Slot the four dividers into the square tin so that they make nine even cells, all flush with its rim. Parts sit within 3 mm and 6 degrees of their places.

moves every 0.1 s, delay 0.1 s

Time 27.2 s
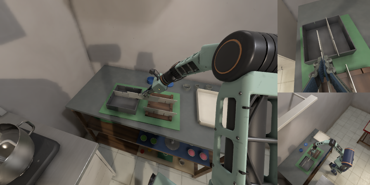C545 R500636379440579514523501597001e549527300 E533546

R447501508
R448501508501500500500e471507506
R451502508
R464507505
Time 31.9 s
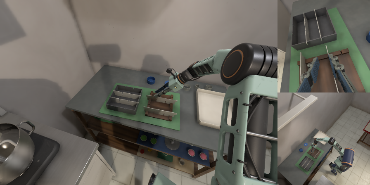C546 R535639385439578514524501597031e564535304 E533546

R533506501
R519511501
R508508501
hold
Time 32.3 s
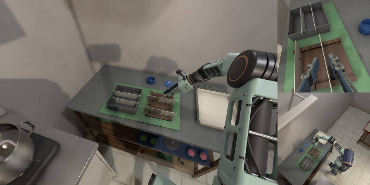C546 R546642386439578514524501597031e569538305 E533546

hold
hold
R494508501
R489517502
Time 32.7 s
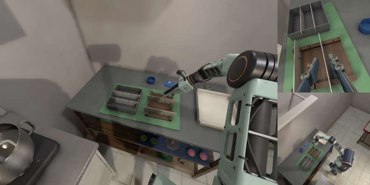C545 R545643386439578514524500597031e569539306 E533546

R487522503
R489520503
R491516502
R493513501
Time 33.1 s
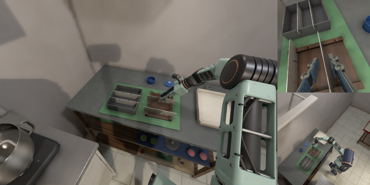C545 R540652387439578514524501597031e568544309 E533546

R496507501
hold
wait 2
R500500500500500500469
hold
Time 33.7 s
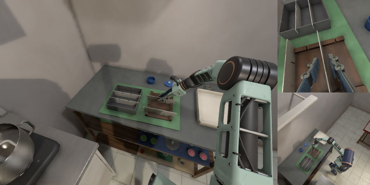C545 R539654387439578514524501597031e568545310 E533546

hold
hold
hold
hold
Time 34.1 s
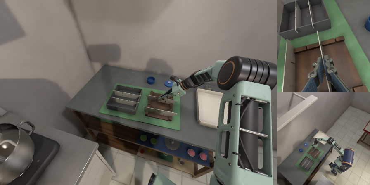C545 R539654387439578514524501597002e568545310 E533546

hold
hold
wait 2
R500487500
R500473500
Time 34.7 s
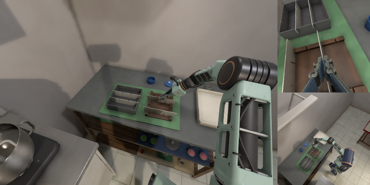C545 R539654387439578514524501597001e568545310 E533546

R498460500501501500500
R494457500500504501500
R484468502500509501500
R475484503501515501500
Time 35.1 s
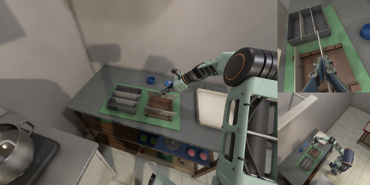C545 R537637388440578518529500596001e564533302 E533546

R470493503501518501500
R470495502501518501500
R470497503501517501500
R471498503500517501500
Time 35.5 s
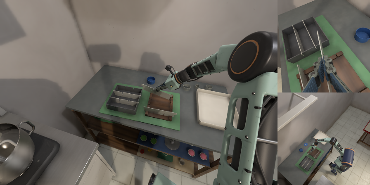C545 R524634389445576534553500585001e557524296 E533546

R471497503500518501500
R470496503501518500500
R470497503501518500500
R470497503501518501500
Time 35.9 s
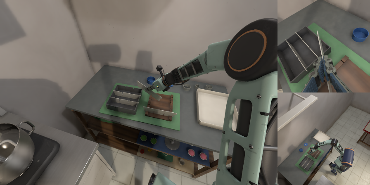C545 R511632390456576548574499568001e549519292 E533546

R471497503501517501500
R472499502500517501500e499501502
R471500502500518501500e510507508
R472499503500518501500e503510511
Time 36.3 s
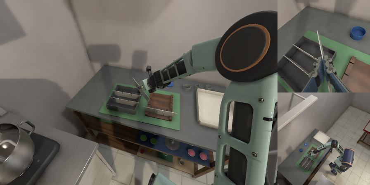C545 R499632391468575558588500548001e547519291 E533546

R472500503500517500500
R470502503500517500500
R470504503499518500500
R471505503498518500500
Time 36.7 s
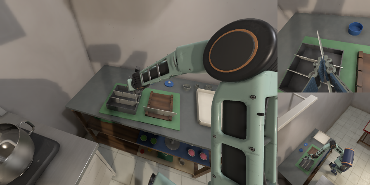C545 R485633392487576564598501520001e539525298 E533546

R471506502498518500500
R472507502498517500500
R472507502498517500500
R474508502499516500500
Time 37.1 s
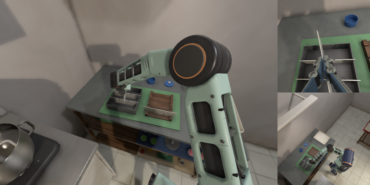C545 R472636393505578562600500492001e525534304 E533546

R481510501499511500500
R489511500500506500500
R495507500500503500500
hold
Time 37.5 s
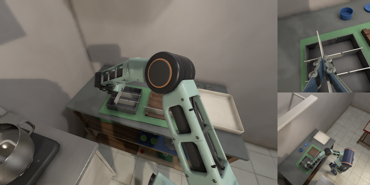C546 R465640393514579560597500477001e517541307 E533546

hold
hold
R501505501
R501510502501500500500
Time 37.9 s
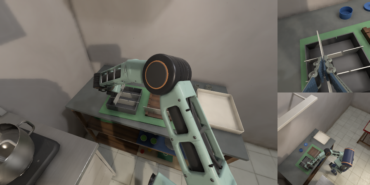C545 R465640393514579559597500477001e517541307 E533546

R500514502
R500515500
R500515500
R500515499
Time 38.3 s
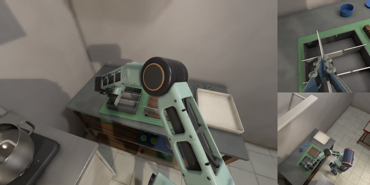C545 R465647393515579560597500476001e515545308 E533546

R500513500
R500512500
R500513500
R500512500
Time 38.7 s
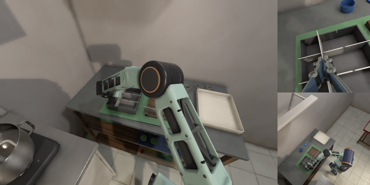C545 R465653393515579560597500477002e514548310 E533546

R500506500
hold
hold
R500501500500500500525
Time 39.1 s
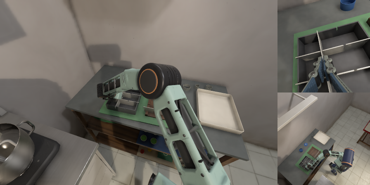C545 R465655393515579560597500477002e514549310 E533546

hold
hold
hold
hold
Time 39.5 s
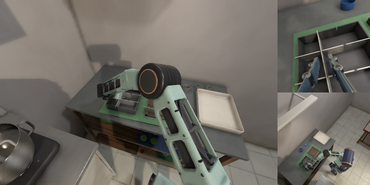C545 R465655393515578560597500476031e514549310 E533546

hold
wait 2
R500485500
R501470499500499500500
R509462496500495500500
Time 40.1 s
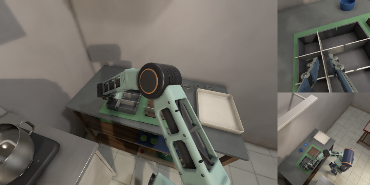C546 R465651393514578560597500477031e515545308 E533546

R518467492499490499500
R525478490499485500500
R528492487499482500500
R531498486499481500500
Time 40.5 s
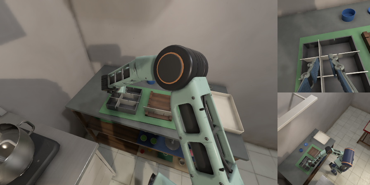C545 R472639390506579562600500491031e525534304 E533546

R531499486499481500500
R531498486500482500500
R531499486500482499500
R531499486499482499500
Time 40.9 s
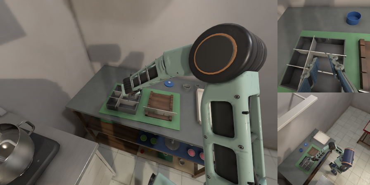C545 R487638383486579560597500523031e543521295 E533546

R531499486499481500500
R531499485499481500500
R531499485499482500500
R530500485499482500500
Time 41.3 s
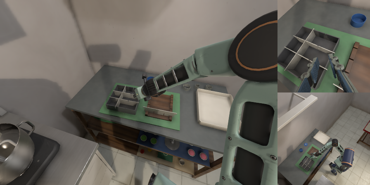C545 R501637377470579553587499550031e555517288 E533546

R531501485499481500500
R530502486499481500500
R529502486499482499500e510500497
R529504486499482499500e511502499
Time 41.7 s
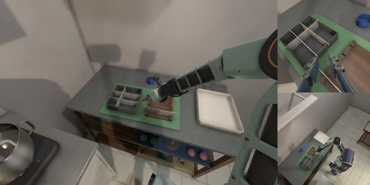C545 R513637372458579543571500570031e560516285 E533546

R529505486500483500500e514505501
R529505487500483500500e515507503
R528505486499483500500
R527506487499483500500
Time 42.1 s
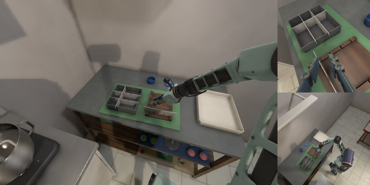C545 R527639365447580529547499588031e568519286 E533546

R527506487499484500500
R523505490499487500500
R516504492500490500500
R508502496500495499500
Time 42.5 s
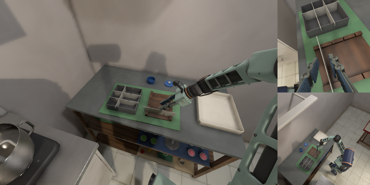C545 R538641360442580516527501596031e573522288 E533546

hold
hold
R500500500500500500500
R500500500
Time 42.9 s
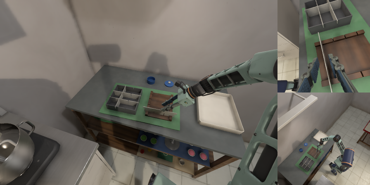C545 R539642359442580514524500597031e573522288 E533546

R499502500
R494509501
R490517502
R488521503
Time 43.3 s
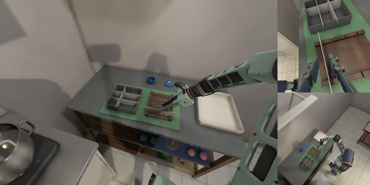C545 R538644359442580514524500597031e574525290 E533546

R489520503
R491517502500500500500
R493513502
R496507501
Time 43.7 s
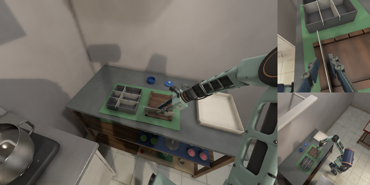C545 R534652360442580514524501597031e574528294 E533546

hold
hold
hold
R500500500500500500469
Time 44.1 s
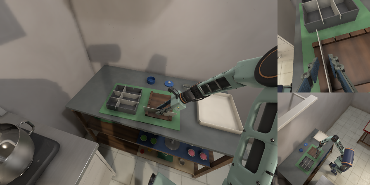C545 R533654361442580514524500597031e574529295 E533546

hold
hold
hold
hold
